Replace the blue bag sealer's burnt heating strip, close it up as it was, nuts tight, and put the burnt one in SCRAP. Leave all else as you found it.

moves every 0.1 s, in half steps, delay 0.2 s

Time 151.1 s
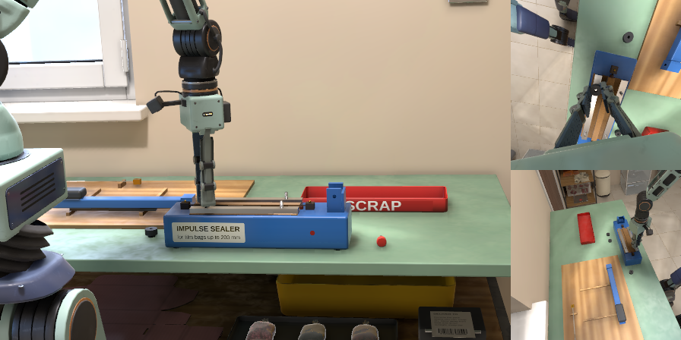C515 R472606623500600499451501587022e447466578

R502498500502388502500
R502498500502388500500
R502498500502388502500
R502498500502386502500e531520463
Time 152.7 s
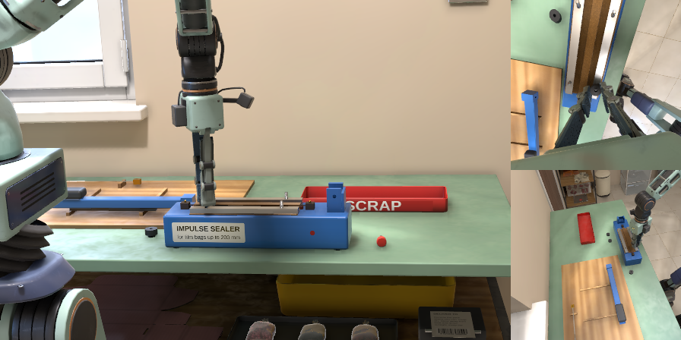C515 R472606624500600500527500404027e466481556

R498502498500612500500
R498500498498614500500
R498500500498614502500e475476531
R500500500500614500500
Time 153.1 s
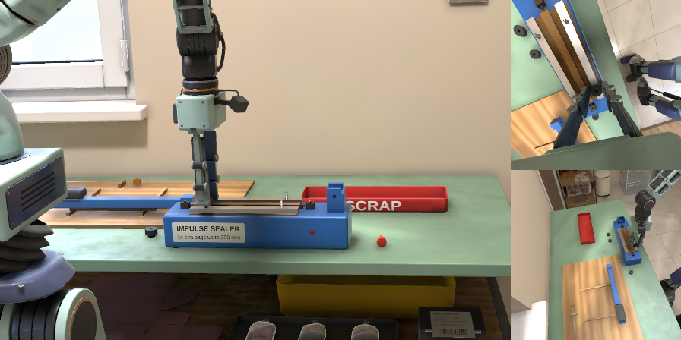C515 R472606623500600500451500413030e461475562

R500500500498612500500
R498500500498610500500e475482529
R500500500500612500500
R500500498500612500500
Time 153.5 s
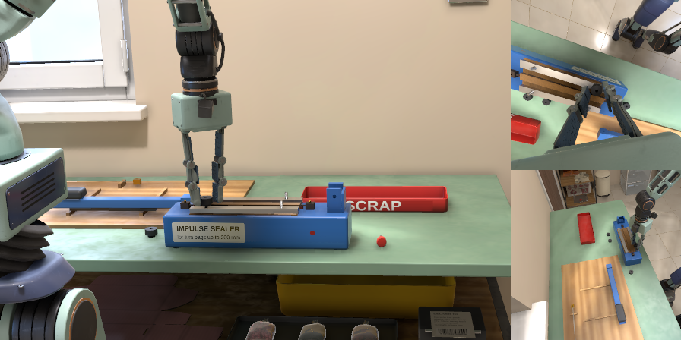C515 R472606624500600500402500479030e455470568

R500500500498612500500
R500502502498612500500e477488530
R500500500498612500500
R500500498500610500500
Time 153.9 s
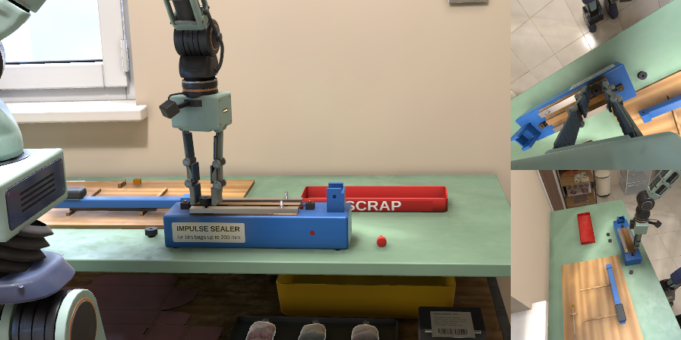C515 R472606623500600500419500558030e449467575

R500500500500612500500
R500500500498610500500
R500500502498612500500e477494528
R500500500498610500500
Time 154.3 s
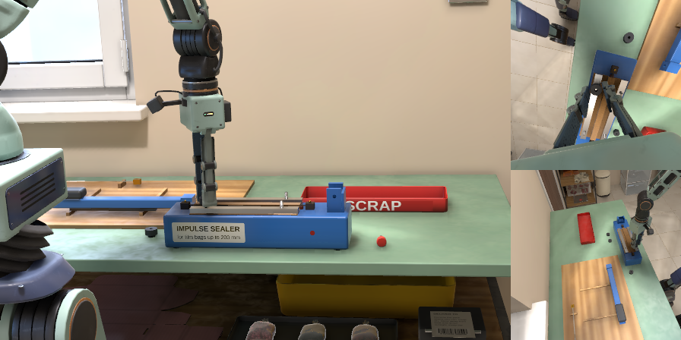C515 R472606623500600500489500599030e443465582

R500500498500612500500
R500500500500610500500
R498500500498612500500
R500500500498610500500e477500528
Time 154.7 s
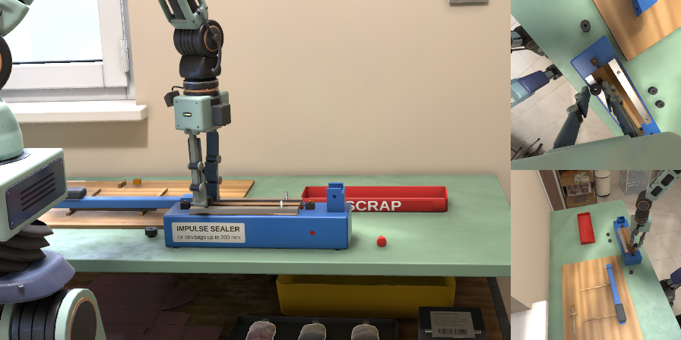C515 R472606623500600500566500575030e438464587

R500500500498610500500
R500500500498612500500
R500500502498604498500
R500500502498570498500e485502515
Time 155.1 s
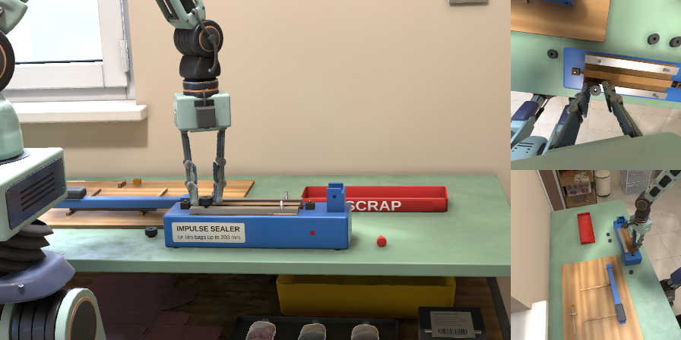C515 R472606623499600500600501502030e433464594

R500502500500532500486
R502500498500512500500
R500498498500506500500
hold
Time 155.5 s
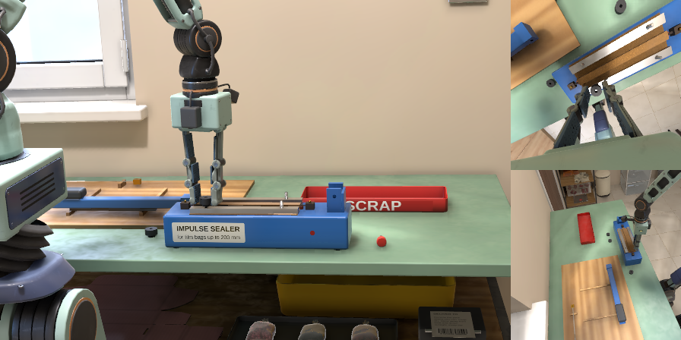C515 R472606624500600500591500458026e431464596

R500498500
hold
R500498500500500500492
hold
